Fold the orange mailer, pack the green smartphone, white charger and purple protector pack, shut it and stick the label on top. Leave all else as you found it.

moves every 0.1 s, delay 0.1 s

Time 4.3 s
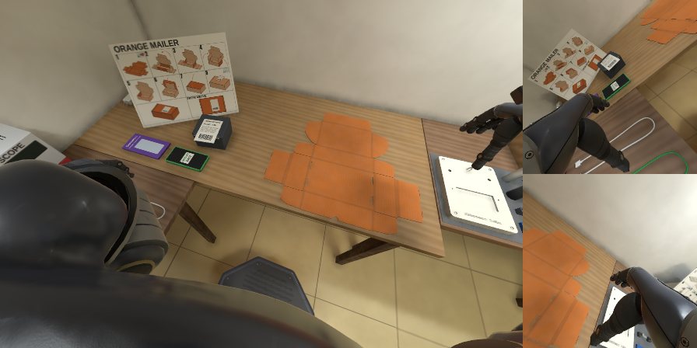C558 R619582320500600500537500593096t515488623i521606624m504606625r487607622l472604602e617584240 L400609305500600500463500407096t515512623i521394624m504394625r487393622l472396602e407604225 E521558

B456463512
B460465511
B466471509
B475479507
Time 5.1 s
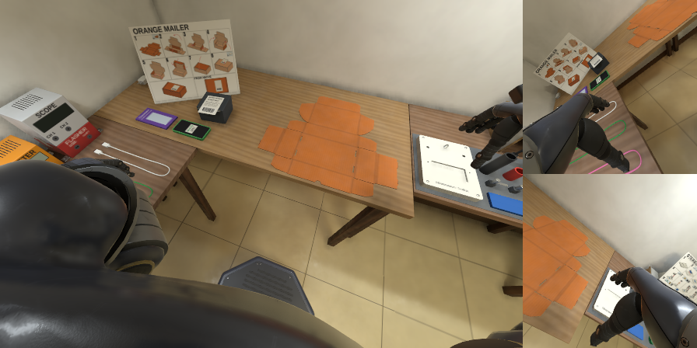C558 R619582321499600500537500593096t515488623i521606624m504606625r487607622l472604602e617584241 L399609306500600500463500407096t515512623i521394624m504394625r487393622l472396602e406604226 E521558

hold
hold
R500499497 E499499
E484492
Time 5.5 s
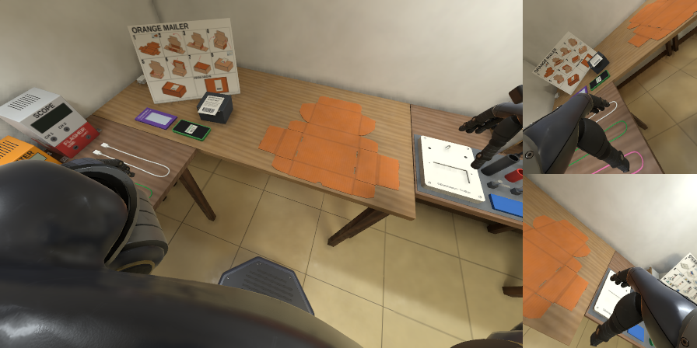C558 R619582321500600500537500593096t515488623i521606624m504606625r487607622l472604602e617584241 L400609306500600500463500407096t515512623i521394624m504394625r487393622l472396602e406604226 E521558

E457480
E431469
E422464
E436471
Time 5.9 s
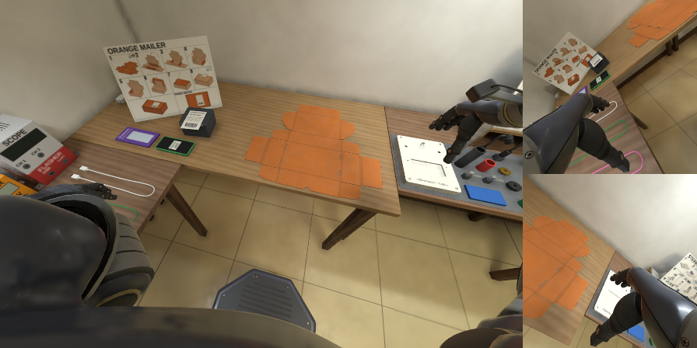C552 R595584345500600500514500599096t515488623i521606624m504606625r487607622l472604602e612586267 L385611280500600500486500401096t515512623i521394624m504394625r487393622l472396602e410606203 E507551

hold
hold
hold
hold
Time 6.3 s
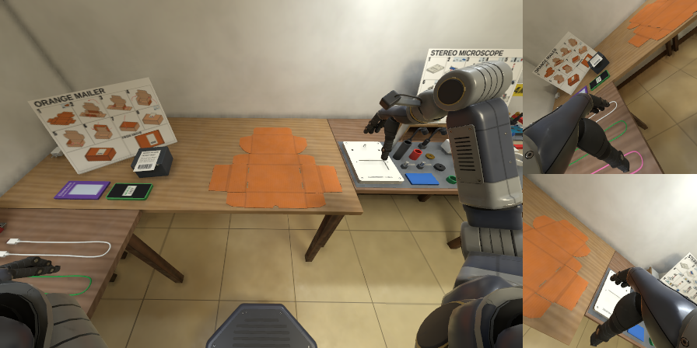C549 R579586356500600500502500600096t515488623i521606624m504606625r487607622l472604602e606587281 L380612265500600500499500400096t515512623i521394624m504394625r487393622l472396602e414607192 E500548

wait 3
Lm500501500
Li498500500m500515500r500508501l500501501
Li496500500m500547485r500538496l502520507
Li495500500m501555465r502563471l505552499
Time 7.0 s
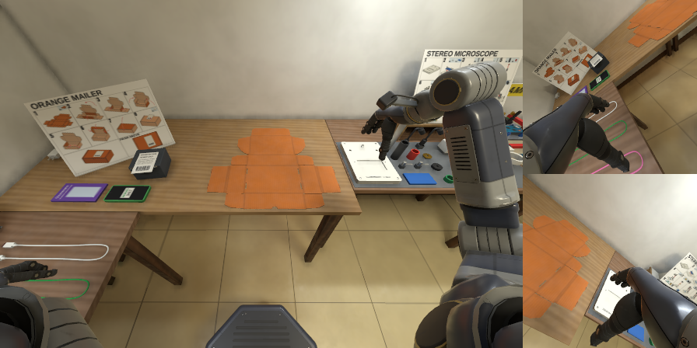C548 R579586357500600500501500600096t515488623i521606624m504606625r487607622l472604602e606587281 L380612264500600500499500400093t515512623i519394624m504414624r487407623l472401605e414607192 E500548

Lm502542453r502554450l507563471
Li498500500m502518464r502527451l505542452
Lr501505473
Ll500500484
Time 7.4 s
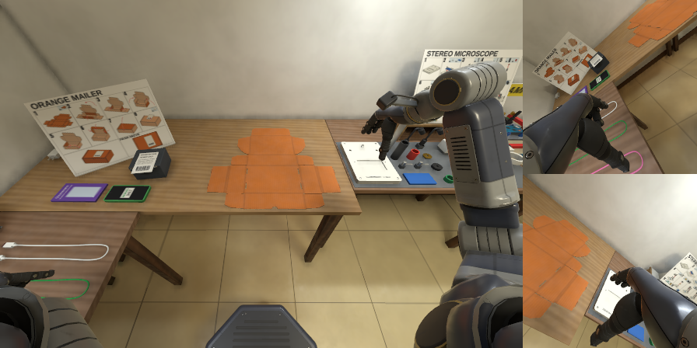C548 R579586357500600500501500600096t515488623i521606624m504606625r487607622l472604602e606587281 L380612264500600500499500400072t515512623i516395624m506456576r490460569l478462565e414607192 E500548

Lr501500498l501500498
Rm500499500 Lr500500498l501500498
Ri498500500m500485500r500492501l500499501
Ri496500500m500453485r500462496l502480507
Ri495500500m501445465r502437471l505448498
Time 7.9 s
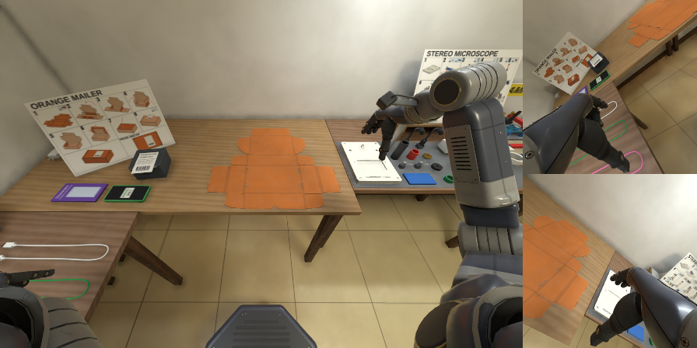C548 R579586357500600500501500600096t515488623i520606624m504597625r487601622l472603603e606587281 L380612264500600500499500400072t515512623i516394624m506457575r490460566l479462561e414607192 E500548

Rm502458453r502446450l507437471 Ll500499499
Ri498500500m502482464r502473451l505458452
Rr501495473l502486464
Rl500501482
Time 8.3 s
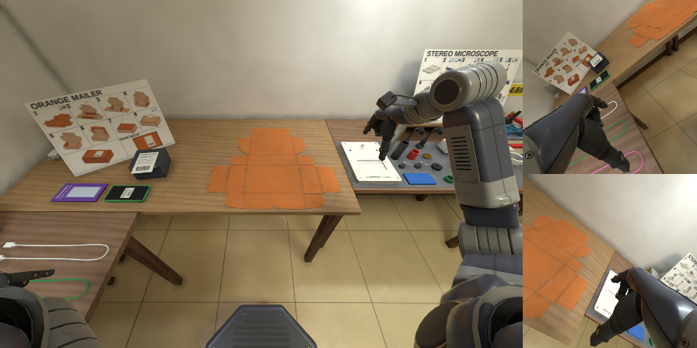C548 R579586357500600500501500600072t515488623i516604624m506544577r489540571l479537570e606587281 L380612264500600500499500400072t515512623i516394624m506457575r490460566l479461560e414607192 E500548

Rr500501497l500501496
Rr500500498l500501497
Rr500500499l501500498 L501502499
L503505500501500498500
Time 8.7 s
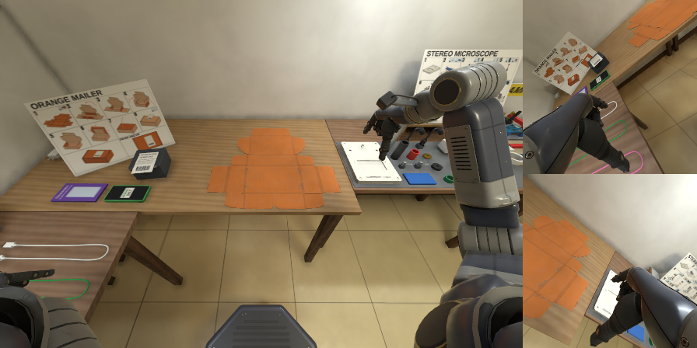C548 R579586357500600500501500600072t515488623i516605624m506543575r490540566l478539561e606587281 L380612264500600500499500400072t515512623i516394624m506457575r490460566l479461560e415607192 E500548

L505508500501500497500
L506511501501500496500
L508513502502499495500e511507501
L511516503503499494500e515508501
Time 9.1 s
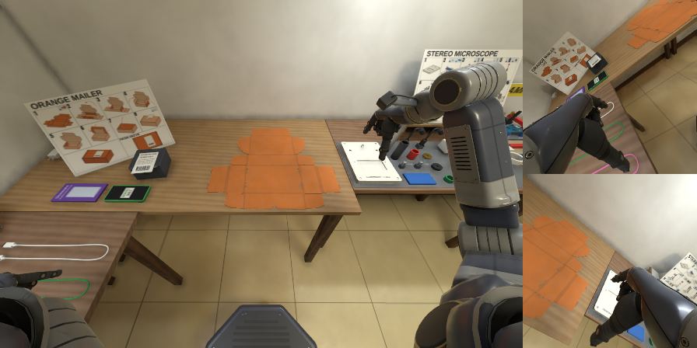C548 R579586357500600500501500600072t515488623i516605624m506543575r490540566l479539560e606588281 L382616265505600501499502400072t515512623i516394624m506457575r490460566l479461560e419610193 E500548

L514518505503500493500e517510503
L516519507504500493500e519512507
L518520510505500492500e521514508
L521520513506501491500e522515511
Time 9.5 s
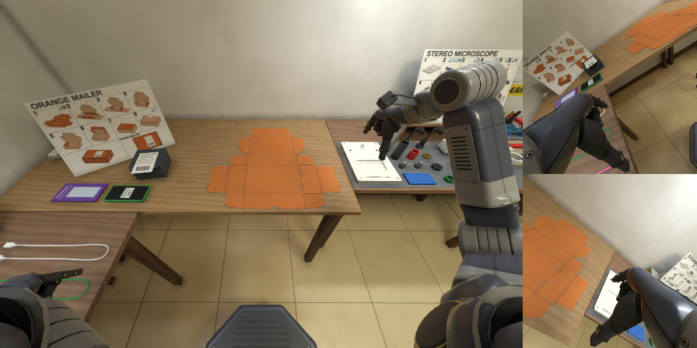C548 R579586357500600500501500600072t515488623i516605624m506543575r490540566l479539560e606587281 L390625269518598508500508400072t515512623i516394624m506457575r490460566l479461560e427616195 E500548

L522519517507501491500e522515513
L524517521508501492500e523515516
L525514525509502492500
L526510530511502492500
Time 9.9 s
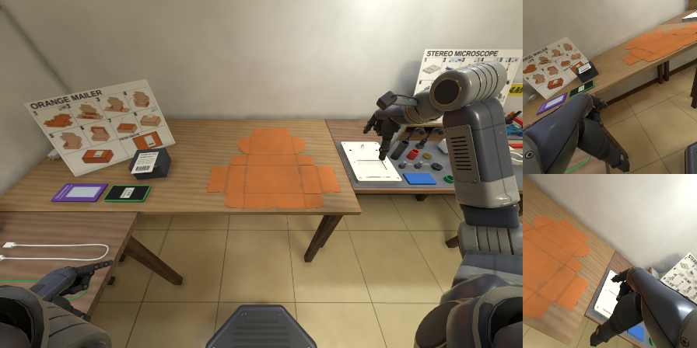C548 R579586357500600500501500600072t515488623i516605624m506543575r490540566l479539560e606587281 L400632277529594517500518402072t515512623i516394624m506457575r490460566l479461560e437622202 E500548

L527507534511503492500e521515525
L528505535510504491500e517514527
L531504536508506490500e514513528
L533502537508507490500e511511528
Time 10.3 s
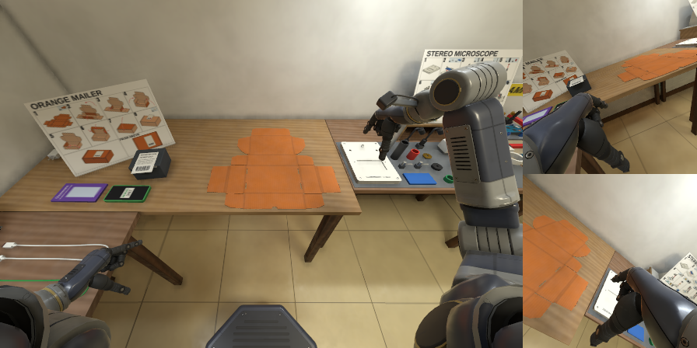C548 R579586357500600500501500600072t515488623i516605624m506543575r490540566l479539560e606587281 L413635293543586529498533405072t515512623i516394624m506457575r490460566l479461560e445629213 E500548

L533497539508508491500e508510529
L532492540508509492500e505509531
L531488540509510494500e503508533
L530485539509510496500e501507533
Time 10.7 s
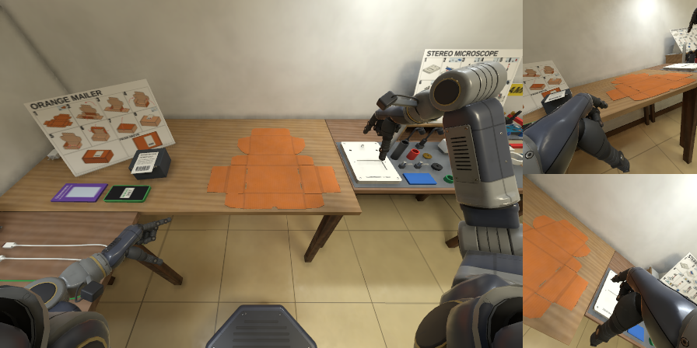C548 R579586356500600500501500600072t515488623i516605624m506543575r490540566l479539560e606588281 L428633310558576531491544411072t515512623i516394624m506457575r490460566l479461560e448633226 E500548

L529481538508510498500e498506533
L528478537508510500500
L526477534508511502500
L525478531508511503500e488501532
